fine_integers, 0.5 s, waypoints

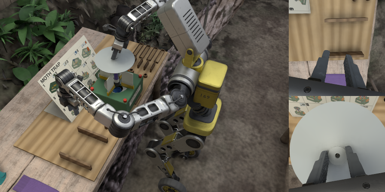R 435 59 339, 30 8 -95, 27 -96 0, 32. L 456 420 284, 0 0 -100, -97 25 0, 29. Base. Camera -113 1003 1289, 24 -60 -76, -92 -40 3
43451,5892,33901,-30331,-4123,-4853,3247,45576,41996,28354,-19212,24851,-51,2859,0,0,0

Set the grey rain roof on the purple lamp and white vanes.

43037,6558,32032,-30314,-4133,-4837,0,45569,41991,28338,-19213,24851,-55,2859,-1,-3,-4
